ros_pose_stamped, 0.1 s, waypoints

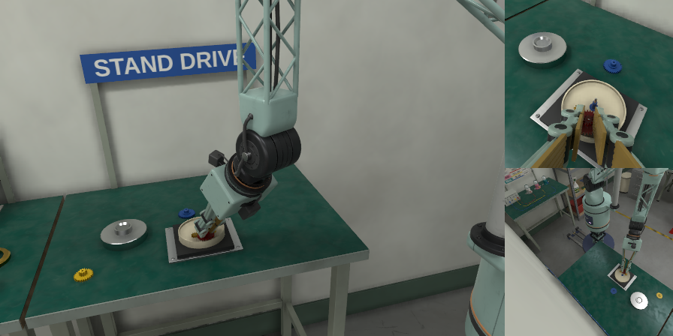R 372 634 64, 57 29 -77, 46 -89 0, 15. Base. Camera -438 713 585, 88 -21 -42, -25 -97 -4
pose: {position: {x: 0.3724, y: 0.6343, z: 0.0642}, orientation: {x: -0.914, y: -0.221, z: -0.332, w: 0.080}}
gripper: {position: 0.0152}
base: {forward: 0.0000, left: 0.0000, turn_left: 0.000}

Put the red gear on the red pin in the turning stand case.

pose: {position: {x: 0.3726, y: 0.6344, z: 0.0639}, orientation: {x: -0.914, y: -0.226, z: -0.327, w: 0.080}}
gripper: {position: 0.0197}
base: {forward: 0.0000, left: 0.0002, turn_left: 0.000}
